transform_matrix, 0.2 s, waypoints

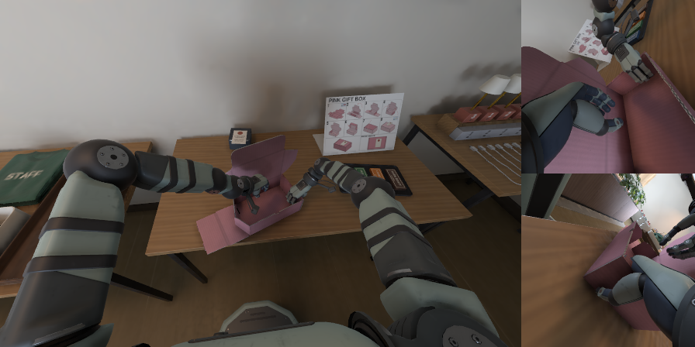R 538 -210 819, -3 9 -100, -37 92 9, 6, tips 13 30 104, 17 48 104, 4 49 104, -10 49 102. L 535 -58 929, 15 -10 -98, -66 73 -17, 22, tips 13 -22 104, 18 -57 105, 3 -56 105, -11 -57 102. Base. Camera 130 -9 1518, 64 -7 -76, -11 -99 0
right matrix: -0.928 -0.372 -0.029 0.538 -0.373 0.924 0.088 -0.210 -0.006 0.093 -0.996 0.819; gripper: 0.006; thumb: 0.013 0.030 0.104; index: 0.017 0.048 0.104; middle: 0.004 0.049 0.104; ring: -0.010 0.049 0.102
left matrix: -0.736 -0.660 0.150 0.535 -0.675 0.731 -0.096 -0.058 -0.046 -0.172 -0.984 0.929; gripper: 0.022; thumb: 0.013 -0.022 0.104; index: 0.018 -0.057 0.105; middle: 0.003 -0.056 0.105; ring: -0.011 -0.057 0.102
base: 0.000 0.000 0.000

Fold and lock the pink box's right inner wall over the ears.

right matrix: -0.928 -0.370 -0.040 0.535 -0.372 0.923 0.098 -0.210 0.001 0.106 -0.994 0.811; gripper: 0.000; thumb: 0.014 0.040 0.100; index: 0.017 0.045 0.103; middle: 0.003 0.048 0.104; ring: -0.010 0.049 0.101
left matrix: -0.648 -0.728 0.225 0.576 -0.762 0.617 -0.197 -0.131 0.004 -0.299 -0.954 0.933; thumb: 0.012 -0.022 0.104; ring: -0.011 -0.056 0.102
